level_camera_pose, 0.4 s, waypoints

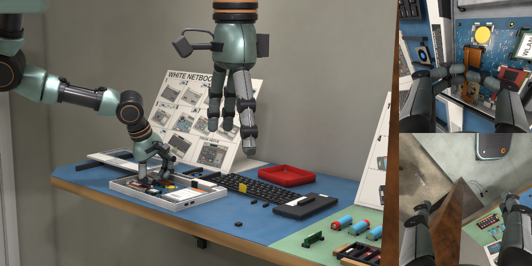R 47 163 793, 0 100 0, -21 0 98, 126, tips 0 -75 146, 12 74 147, -12 74 147. L -102 451 1535, 31 90 30, -65 43 -63, 1, tips 0 9 128, 12 -9 131, -12 -8 131. Base. Camera 467, 0 20 98, 100 0 0
R512541448500600500479500598126t500500500i500500500m500500500 L474613634531590530435543437001t500500500i500500500m500500500 B500500500

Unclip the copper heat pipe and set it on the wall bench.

L474613634534588533437548438000t500492496i500511493m500508495
